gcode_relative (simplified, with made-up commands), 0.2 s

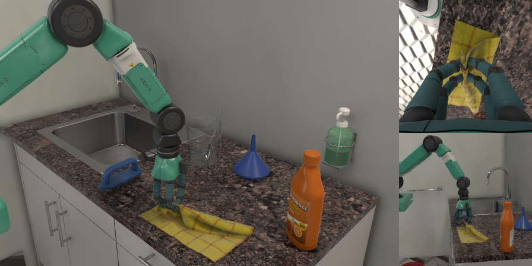R 535 -161 59, 0 0 -100, 91 41 0, 0, tips 18 -6 148, 18 9 148, -18 7 148, -18 -7 148. Camera 8 -855 636, 62 68 -39, 74 -67 1

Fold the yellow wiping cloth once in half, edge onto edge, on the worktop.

G91 G1 X0.7 Y11.7 Z-6.5 A0.1 B0.0 C-7.5 S0.4
